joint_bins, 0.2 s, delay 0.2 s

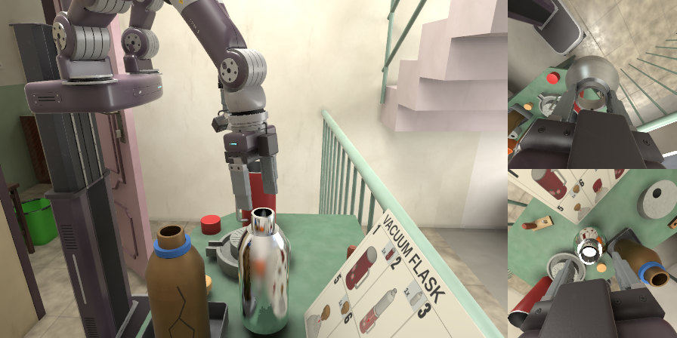R joints 34 55 19 65 0 35 0, 500 -479 300, 10 -6 -99, -56 -83 0, 72. L joints -6 17 34 105 0 24 137, 391 156 367, -1 0 -100, 76 65 -1, 57. Torso joints 937. Base. Camera 521 -1014 539, -5 94 -33, 100 4 -2

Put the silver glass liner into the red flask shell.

128 128 128 128 128 128 128 194 128 128 128 128 128 128 128 128 128 128 128 128
